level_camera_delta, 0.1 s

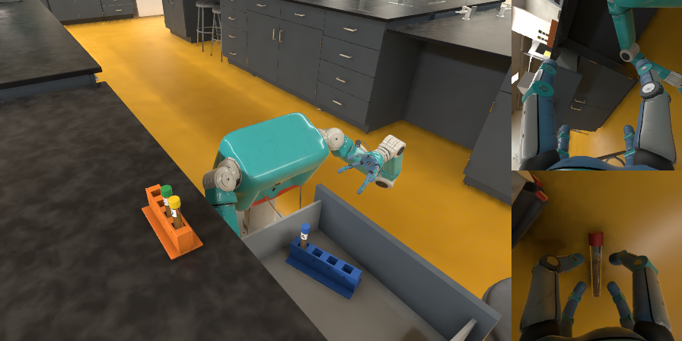R 83 1407 872, 1 100 0, 60 0 -80, 50, tips 0 -32 123, 31 0 123, 0 31 123, -31 0 123. L 357 690 959, -78 21 -59, -51 32 80, 126, tips 0 73 123, 73 0 123, 0 -73 123, -73 0 123. Camera 1440, 0 57 82, 100 0 0

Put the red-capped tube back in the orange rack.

R501512499499499500501t500500500i500500500m500500500r500500500 L500500500
